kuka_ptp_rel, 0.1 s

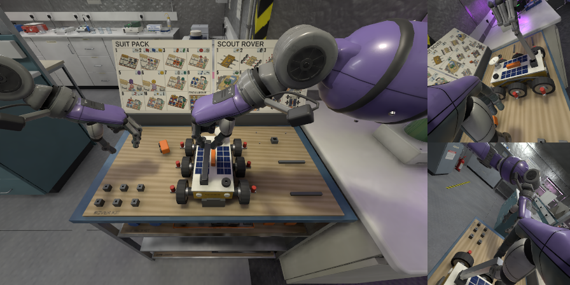R joints 116 44 -80 121 99 -54 -12, 408 14 1081, 11 14 -98, 4 99 14, 2, tips 16 35 124, 17 58 126, 7 45 63, -10 43 56. L joints 83 72 -47 113 100 -70 -24, 452 241 1030, 0 0 -100, -50 87 0, 39, tips 15 -19 124, 24 -74 126, 6 -74 125, -10 -40 66. Torso joints 438. Base. Head 0 45. Camera 165 0 1324, 71 0 -70, 0 -100 0

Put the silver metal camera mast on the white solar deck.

R: PTP_REL {A1 -0.26, A2 0.35, A3 -0.09, A4 0.49, A5 -0.87, A6 0.75, A7 0.67}
R: GRIP(0.0)
L: GRIP(39.8)
